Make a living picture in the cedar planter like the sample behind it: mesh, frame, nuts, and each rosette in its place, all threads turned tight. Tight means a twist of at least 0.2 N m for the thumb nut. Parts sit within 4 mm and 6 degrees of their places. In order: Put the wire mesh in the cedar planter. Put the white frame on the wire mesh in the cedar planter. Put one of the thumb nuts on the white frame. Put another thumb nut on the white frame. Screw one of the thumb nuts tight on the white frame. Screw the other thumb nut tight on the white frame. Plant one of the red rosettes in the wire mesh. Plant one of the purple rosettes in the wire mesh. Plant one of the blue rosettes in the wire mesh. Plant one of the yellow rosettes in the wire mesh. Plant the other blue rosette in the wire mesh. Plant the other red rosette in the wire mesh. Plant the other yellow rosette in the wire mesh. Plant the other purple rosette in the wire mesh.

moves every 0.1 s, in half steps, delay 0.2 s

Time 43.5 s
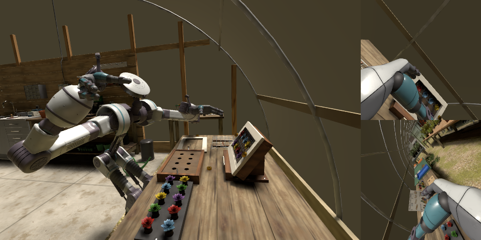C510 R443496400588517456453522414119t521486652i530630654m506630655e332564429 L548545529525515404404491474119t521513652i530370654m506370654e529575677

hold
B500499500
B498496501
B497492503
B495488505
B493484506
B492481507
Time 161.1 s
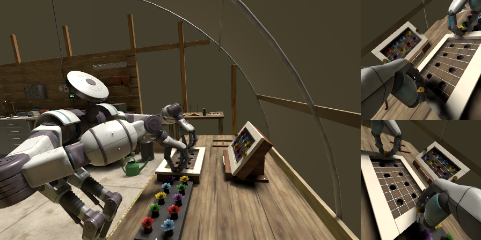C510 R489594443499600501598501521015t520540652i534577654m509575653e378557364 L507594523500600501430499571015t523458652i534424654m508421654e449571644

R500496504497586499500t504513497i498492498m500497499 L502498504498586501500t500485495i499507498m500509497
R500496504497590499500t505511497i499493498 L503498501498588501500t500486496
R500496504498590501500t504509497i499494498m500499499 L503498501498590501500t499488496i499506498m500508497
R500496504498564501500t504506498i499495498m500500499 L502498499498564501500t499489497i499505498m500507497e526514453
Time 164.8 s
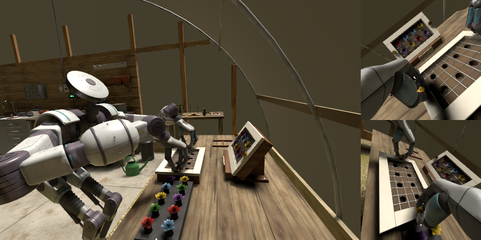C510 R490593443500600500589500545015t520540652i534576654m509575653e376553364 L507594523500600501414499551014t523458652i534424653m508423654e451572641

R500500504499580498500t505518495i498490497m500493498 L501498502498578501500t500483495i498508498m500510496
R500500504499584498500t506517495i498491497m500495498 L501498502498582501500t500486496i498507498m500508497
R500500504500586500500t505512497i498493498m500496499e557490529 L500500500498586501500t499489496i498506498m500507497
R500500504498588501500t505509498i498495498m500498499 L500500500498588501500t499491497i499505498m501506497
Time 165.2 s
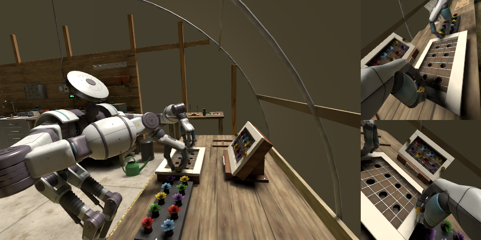C510 R489593443500600501599500488015t520540652i534576654m509575653e381551366 L507594523500600501456499590014t522458652i534424654m508423654e449572643

R500498504498588501500t504507499i499496499 L502498499498588501500t500493498i499504499m501505498
R500500504497560499500t501503499i500498499m500499499e558494535 L502500499498560501500t501496499i500501500m500502499e524518454
Rt499500500i500499500m500499500 L499500498500522500500t501499500i500499500m499500500
R498500501496474502500i500501500m501500500 L497500499503472501500t500499499m499499500
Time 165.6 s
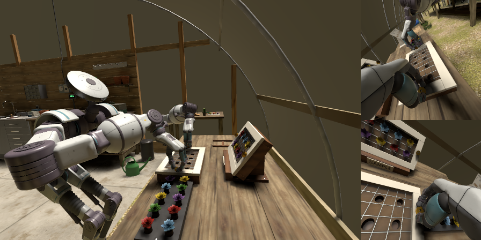C510 R490593444501600501577500437016t520540653i534577654m509576653e393549373 L507594523500600499512501599016t522460653i534424654m509423654e453575635

R500500500499432503500t500499500m500500499 L497500499503432501500i500498500m500498500
R499500498500410500500i500501500m500501500e428500460 L496502500502412499500t500499499m500498500
R499500498500408500500t500498500i500503500m500502500e429492462 L497500499499408498500t500501500i500497500m500497500e476500537
R499500498502410499500t500496499i500505500m500504500 L500500500499408498500t500503500i500495500m500496500
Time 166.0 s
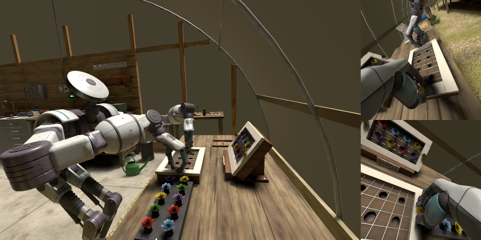C510 R489593444500600499596500470019t520538653i534578655m509578653e385549368 L507594523499600501474499597019t521461652i534422654m508421654e450574641

R502502499503414501500m500504500e459504481 L501502502500412500500i500497500
R503502496503420501500t500498500i500502500 L500502500499418498500t500502500i500499500
R503500496503422501500t501499501 L499500498499420498500t500502500m501500500
R503500496503422501500t501499501 L501498497501422497500t500502501i500500501
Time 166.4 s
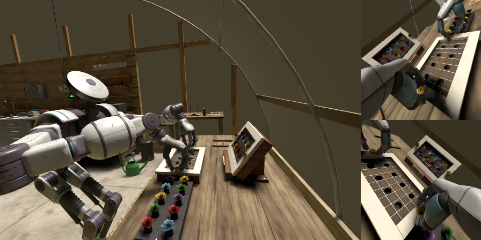C510 R490593444500600499595501532027t520535652i534583655m509582654e377549364 L507594523499600500422499563025t521464652i534419654m508417654e449574642

R504502498503422501500m500500501e518514509 L502498499502422499500i500499501
R502502499503420501500t501502500i499498500e533528517 L502500499502420499500m500501500
R502500499501416502500t501505500i499495500m500496501e557564532 L504500498502414499500t500496500i500504500m500504500
R502504499501410502500m500495500e575576545 L503502496502408499500i500505500m500504500
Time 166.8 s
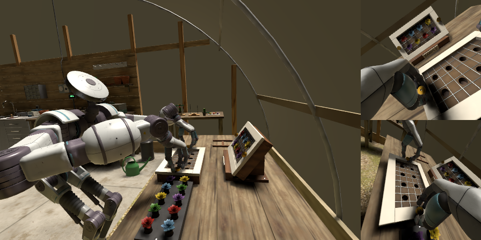C510 R490593443501600499562500578028t521534653i534582655m509582654e380553365 L507593523499600499401499511028t521466653i534418655m509417654e454575633

R502504499502432504500t501501500i500499500m500498500 L504500498504432498500t500496500i500501500m500504500
R503502501t501509498i499495499m500496498 Li499502499m500501499
R496500502499520503500t502520494i499490497m499491496 L497496504504518498500t501488497i499506498m500505498e497462529
R495500503498564501500t502526491i498486496m499489495 L496496502501562497500t503477492i498512496m499509496e477452574
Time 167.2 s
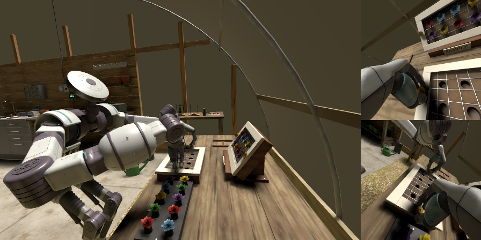C510 R491593443500600501522499598020t522538653i534579655m509578654e390563371 L507594522499600499406499466021t521463653i534421655m509421654e460576621

R495498503500584500500t502518494i499490497m500495498 L497496504499584498500t503475491i498513496m499511496
R497498504500586500500t504517495i498489497m500494498 L498496505497586499500t502476491i498513496m500511496
R497498504500582500500 L500496504497582499500t500478492m500511496
R497498504499582498500i498490497m500494498 L501496502497582499500t499479493
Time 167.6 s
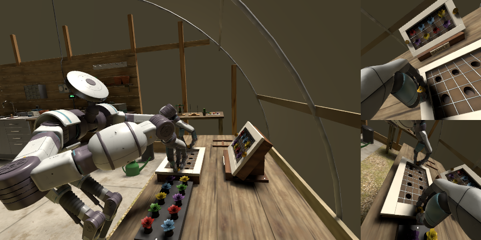C510 R490593443499600500568501573015t519541652i534577654m509575653e380561366 L507594522500600501402499518015t524458652i533423654m508423653e454570635

R497498504501574497500t505515496i498492498m500496499e489506497 L501494502497574499500t499480493i498512496m500510496
R499498503501546497500t505512497i499493498m500497499 L501494502497546499500t499482494i498511497m500509497
Rt505510497i499494498m500498499 Lt498484495i499510497m500508497
Rt504509498i499495499m500499500 Lt498486495i499509497m500507497
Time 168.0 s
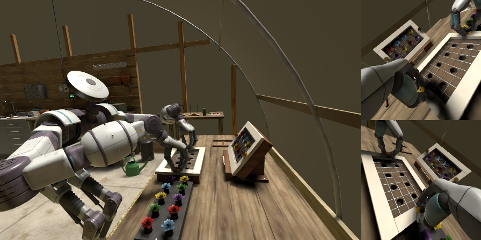C510 R490593443500600501595500533016t520540653i534577655m509575653e377561364 L507594523500600501422500562015t523459652i534423654m508423654e449571643

Rt504507499i499496499 Lt498487496i499507498m500506497
R499498503500508500500m500499500e507514505 L498496501500508500500t498490497i498505499m500504498
R497500504498538501500t504506499m500500499e516528510 L498496501500538500500
R497500504498568501500t503504499i499497499m500501500 L498496501500568500500t498491497e496494509
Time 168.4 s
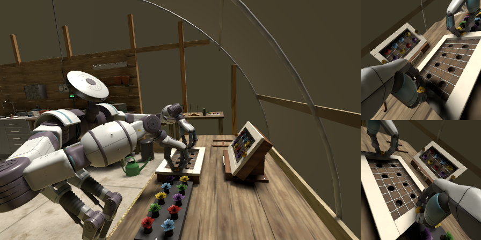C510 R490593443500600500596500529017t521539653i534578655m509575654e377562365 L507594523500600500424500565016t522459652i534424654m508423654e449571644

R498500505500582500500t502502499i499498499 L501498502498582501500
R498498505500586500500t502503499i499497499 L501496502498586501500t499492498
R499500503498590501500t502505499m500499500e567492535 L500498500500588500500t500492498i499506498
R499500503496592502500t502507499i499495499m500497499 L500498500500590500500
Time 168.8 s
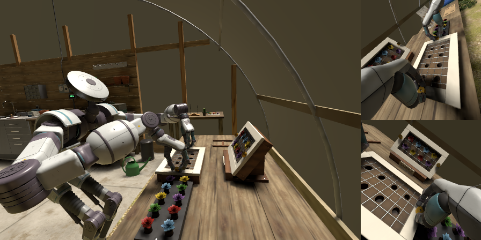C510 R489593444500600501597500476018t522539653i534578655m509577654e385564369 L507594523500600500469500595016t520459652i533423655m508422654e449571643

R499498503496566500500t500503499i500498499m500499499 L500498500500566500500t500496499i500502499m500502499
R499500503t499499500i500501500m500501500 Lt500500499i500499500m500499500
R498500501498480501500e486492489 L497500499500478500500i500498501e493492517
R499500498498438501500t500499500i500501500m500501500 L497502499501436502500t500500499i500497501m500498501
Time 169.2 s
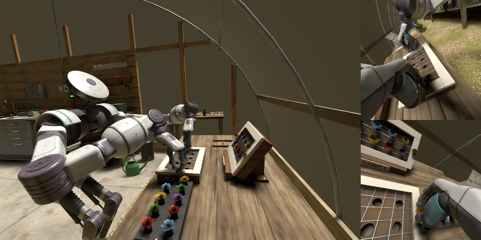C510 R490593444501600501576500435019t521539653i534579655m509578654e396564375 L507594523500600500514500599016t520461652i533424654m508423654e454573635

R499500498498416501500t500499500i500501500m500501500 L497500499500416500500m500498500
R499500498500412500500t500498500i500503500m500502500e430488459 L497502499500412500500t501501500i500497500m500497500
R501500497503412501500t500496500i500504500m500504500 L500502500500412500500t500503501i500497500m500496500e485498523
R501500497503414501500i500503500 L500502500499414498500t500502501
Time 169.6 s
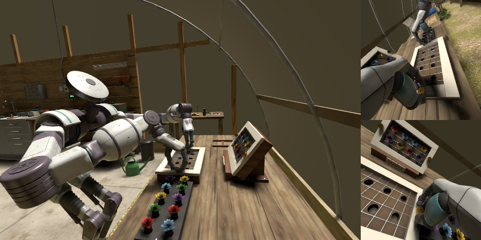C510 R489594444500600499598500483022t522537653i534580655m509580654e384562368 L507593523499600500462499592020t520461652i533421655m508419654e449570644

R503500496503416501500i500501500m500502500e470500486 L500502500499416498500i500498500m500499500
R503500496504416500500 L500502500502416499500t501502500i500498500m500501500
R501500497504416500500t500499500 L499500498502416499500m501501500
R501502497503416501500 L501500497502416499500t501503500
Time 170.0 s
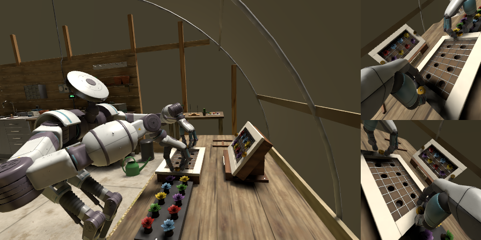C510 R490593444500600499590501543028t521534653i534583655m509583654e378561365 L507594523499600500415499553026t520464653i533418655m508417654e450570643

R504500498502414499500t500502500i500497500m500498500 L503502496502414499500t501499501i500504500m501502500
R504500500501410502500t500505500i500495500m500496500 L504502498502410499500t501497501i500506500m500505500e542500420
R504502500501410502500i500495500m500496500 L501500497504410498500
R503500501501436502500t500504500i500496500m500496500 L502500499504436498500t500499500i500502499m500501500
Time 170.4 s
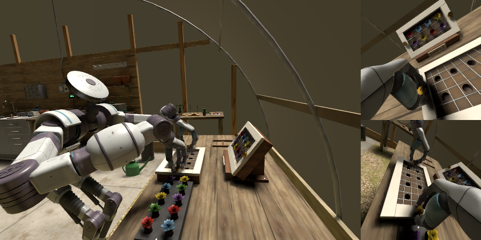C510 R490593443501600499548500588024t521536653i534580655m509581654e384565368 L507594522499600499400499493024t521464653i534420655m509420654e457571630

R501500502501476502500t500505499i499497499m500498499 L499500498504476498500t501493498i499505498m500502499
R497498504501526502500t501516495i498491497m500494497 L498498501502524499500t501486495i499507497m500506497
R496498502498566501500t502520493i498490496m500493496 L496498502502566499500t501487496e473488566
R496498502500586500500t502512496i499494498m500497499 L497498504499586498500t501486496i499507498m499507497
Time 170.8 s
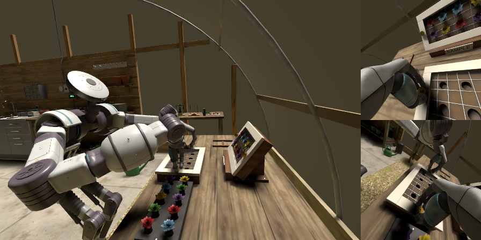C510 R491594443500600500530500595018t521539653i534578654m509577653e389566371 L507594522500600500404499474018t522461653i533424654m509421654e460571624

R497496504499588498500t503512496i499493498m500497499 L497496504499588498500t501481494i499510497m499509496
R497496504501586497500t504516495i499491497m500495498 L497496504497586499500t502477492i498513496m499512495e461488569
R497498504501584497500t505520494i498489497m500493498 L500496504497584499500e465480563
R497496504501582497500t505522493m500493498 L500496504497584499500i498513496m500513495
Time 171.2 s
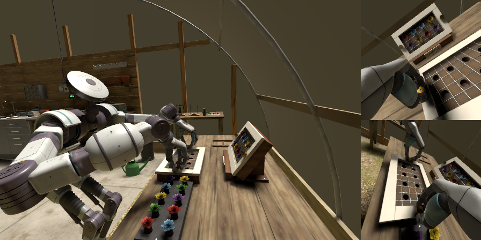C510 R490594443499600500580501560016t520539652i534577654m509576653e379563365 L507594522500600501406499535016t522459652i534424654m509421654e452569639

R497496504499584498500 L500496504498584501500t501480493i498512496m500512495
R498496505499586498500i498488496m499492497e530494514 L499496503498586501500t501481494
R500496504499586498500t505519494m499493497 L501496502497586499500t501483495i498510497m499511496
R500496504498586501500t505516495i498490497m500495498e560494530 L501496502497586499500t501485495m499510496
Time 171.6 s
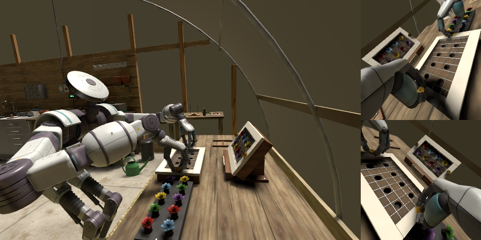C510 R489594443500600501600500502015t520540652i534577654m509575653e380562366 L507594523500600502444499583015t522459652i534425654m509421654e449568645

R500496504498588501500t505515496i498491498 L501496502498588501500t501485496i499508498m499509497
R500496504497586499500t505514496m500497499 L501496502498586501500t501487496m500508497
R500496504496558500500i498492498e559498537 L500498500498558501500t501488497i499507498
R500496504496524502500t505512497m500497499 Lt500489497i499506498m500507497e510510479
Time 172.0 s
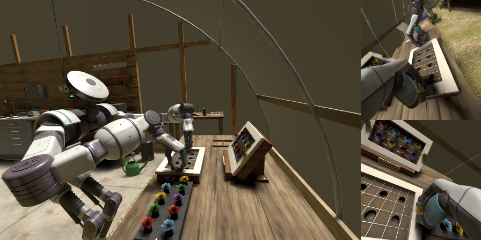C510 R489594444501600501582500443016t520540652i534577655m509575653e392562373 L507594523501600500505500600016t522460652i534425654m509422654e452571638

Rt505511497i499494498m500498499 Lt500490497i499505498m500505497
Rt504509498i499494498 Lt499495499i499503499m500503499
Rt502507498i499495498m500498499 L500498500t500496499i500502499m500502499
Rt500502500i499498500m500499500 Lt500498500i500501500m500501500
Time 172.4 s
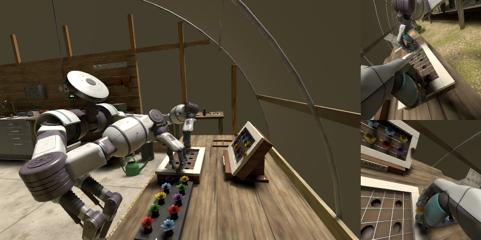C510 R489594444500600500576500434016t522540653i534578655m508576654e396561375 L507594523500600500514500599017t521461653i533425654m509422654e454573636

Rt499500500i499500500m500499500 Lt500499500i500499500m499500500
Rt500499500m500501500 Lt500500499m500499500
Rt500499500i500500499 Li500499500
Rt500499500i500501500 Lt500501500i500499500m500499500
Rt500497500i500502500m500502500 Lt500502500i500497500m500497500
Rt500496500i500504500m500504500 Lt500504500i500496500m500496500
Rt500497500 Lt500503500m500498500
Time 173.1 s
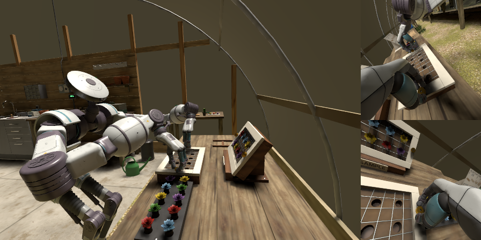C510 R489593444500600500576500434020t521538653i534580655m508578654e396561375 L507594523500600500514500599021t521463653i534423654m509420654e454572636

Ri500502500 Li500497500
Rt500499500 Li500498500
Rm501501500 L500498500i500498500
R499498498500496500500t500498500 L500498500500496500500
R499498498500466500500 L500498500500468500500m500499500
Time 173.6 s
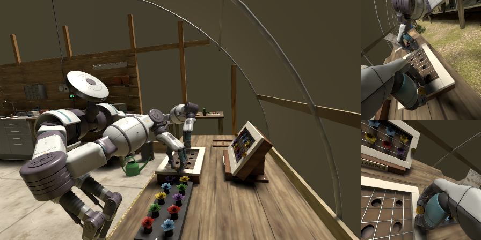C510 R489593444500600500576500435027t521535653i534584655m508582654e396561375 L507594523500600500514500599028t521466653i534419654m509418654e454572636

R501500497500432500500 L498500501501434502500
R499500498502416499500i500499499e429498458 L496498500500416500500
R498498496502412499500e431486461 L496498497499412498500
R501498497502412499500e438484467 L499500498499412498500e487500518
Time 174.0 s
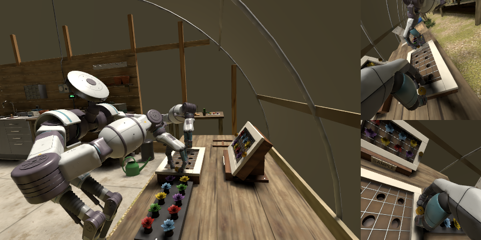C510 R490593444499600499592500462029t521533653i534583655m509583654e387561369 L507594523499600501482499598029t521466653i534418654m509417654e450571642

R503500496502414499500 L500502500500414500500
R503502496504418500500 L500504500500418500500
R503500496504418500500 L501500497499420498500
R502498499503418501500e503506501 L500500496500420500500
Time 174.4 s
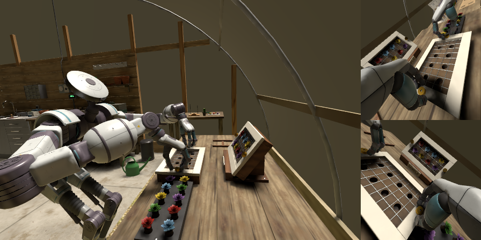C510 R489593444500600498597501524029t521533653i533582654m509583654e378560365 L507594523499600500428499569029t521466653i534418654m509417654e449571644

R503498501503420501500 L501500497502418499500
R504500500503418501500 L502500499502416499500e538494438
R504502500503412501500e556542534 L501502497502412499500
R503502501501410502500e571552547 L501502497503412501500
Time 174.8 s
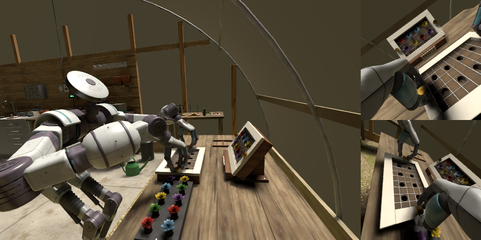C510 R490593443500600499568501574029t521533653i533582654m509583654e381562367 L507593523499600499401500517029t521466653i534418654m509417654e455571634

R503504501501436502500 L501504497503438501500
R503504501i500501500 L499504498504472500500m500501500e515488472
R498500501498494501500t500503500i500497500m500496500 L498502501t500496500i500503500m500504500
Rt500504500i500494500 Li500504500m500505500
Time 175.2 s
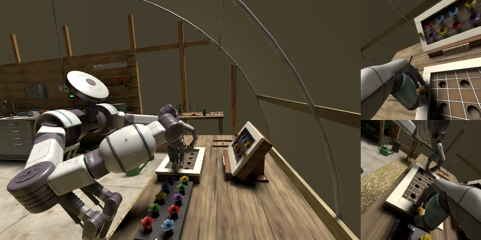C510 R491594443500600501522499598029t521533653i533582654m509583654e391569373 L508594522500600499406499466029t521466653i534418654m509417654e461571622

R500500500500500500500i500492500m500496500 Lm500505500
Rt500503500i500497500m500496500 Lt500497500i500501500m500505500
Rt500503500i500502500m500496500 Lt500497500i500499500m500504500
Rt500499500i499500500m500500501 Lt500499500i500501500m500501500
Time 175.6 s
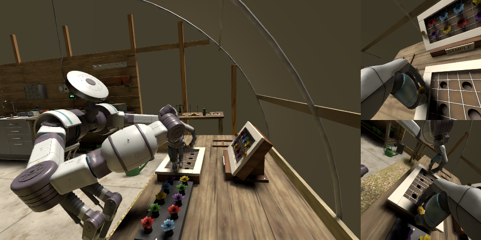C510 R490594443500600500521500598021t521537653i534577654m509578654e391569373 L507594522500600500406500465021t521463653i534421654m509422654e461570622

Rt501507498i499494499m500498499 Lt501489497i499506499m500505498
R500500500t502515495i499489497m499493496 Lt502480493i498511497m500510495
Rt502517495 Lt503476491i498512496m499512494
R500500500500502500500t502519495i498489497m499492497 L500500500500502500500t502482494i499509497m499509496
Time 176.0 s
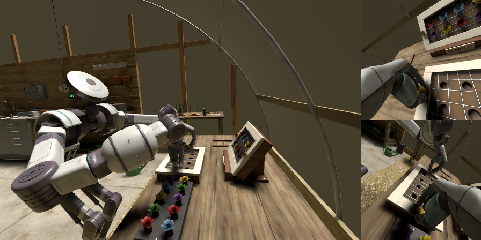C510 R490594443500600500521500598017t521539652i534577655m509576654e391569373 L507594522500600500406500465017t521460652i533422654m509424654e461570622

R500498500500530500500i498490497m500493498 L500498500500532500500t502481494i499510497m499510496e488464542
R498498501500568500500i498489497 L500498500500568500500e472456577
R496498502499586498500t502522493i498487496m500492497 L499498503497586499500t502478493i498510497m500511495
R498500501499588498500t503525491i498486495m500490496 L498498501497588499500t502475492i498511497m500512495e457514574
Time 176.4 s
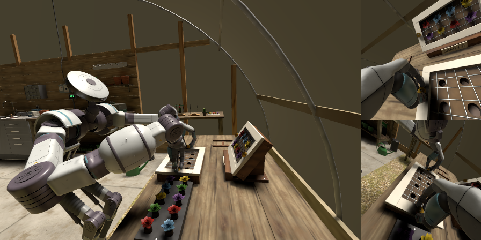C510 R490594443499600500543501590016t521540653i534577655m509575654e386568370 L507594522500600501401500488015t522459652i534424654m508425654e458564630

R498500501501586497500t504527490i497485495m499489495 L498498501497586499500t502473490i498514496m500514494
R496500502501584497500t503525490e478510491 L498498501498584501500
R496500502501570497500t503524491i497486495m499490495e498532505 L500498500497568499500t501475490
R500500500501538497500m500490496 L499498498497538499500t501477491i497513495
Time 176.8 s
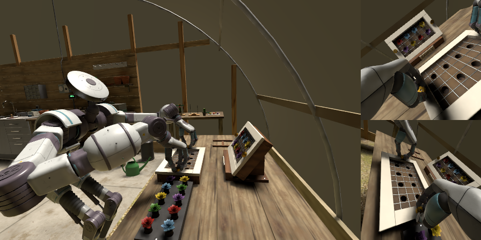C510 R490594443500600500588501547014t521541652i534576654m508575654e378567366 L507594523500600501413499549013t523458652i535423654m508424654e451566643

R500498500 L499498498t500478492i497511496m500513494
Rt503523492m500491496 Lt500479492i497510496m500512494
Rt502516495i498490497m500494498 Lt500479493m500512495
R500500500500514500500e508512507 L499498498498512501500t500480493m500511495
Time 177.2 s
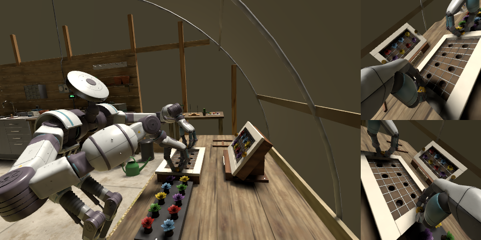C510 R490594443501600500595499532014t521540652i534576654m508575654e378570366 L507594523500600500423500563014t522459652i534424654m508425654e449567645

R498500501501546502500 L497498499500544500500t500479493m500512495e493490513
R499500503499572503500 L497498499500572500500
R497500504498584501500t502519494i498488496m500493497 L500498500498584501500t500481493i498510497m500511495
R497500504497586499500t503524492i497486495m500491496 L500498500498586501500t500478492i498511496m500512494e511506483
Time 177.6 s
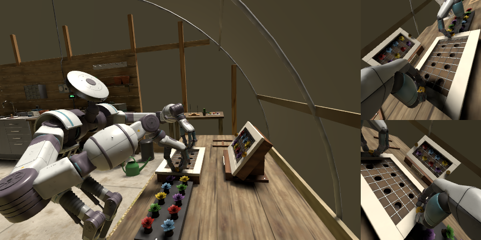C510 R490594443500600501600500503015t521540652i534577655m508575654e381571368 L507594523500600501444499583014t522459652i534423654m509424654e448566646

R499500503497588499500t503523492 L499498498500586500500t500477492
R497498504498586501500e576498547 L499498498500586500500t501476491i498512496m499513494
R499498503498560501500e555488533 L499496498500560500500t501475491
L499496498500526500500
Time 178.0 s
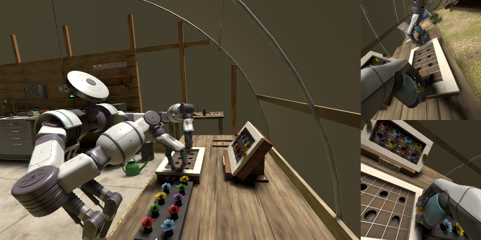C510 R489594444500600501582500443014t521541652i534577655m508575654e394573376 L507594523500600500503500600014t522459652i534424654m508425654e452568640

R496498502498506501500
hold
hold
L498500501500500500500t499476491
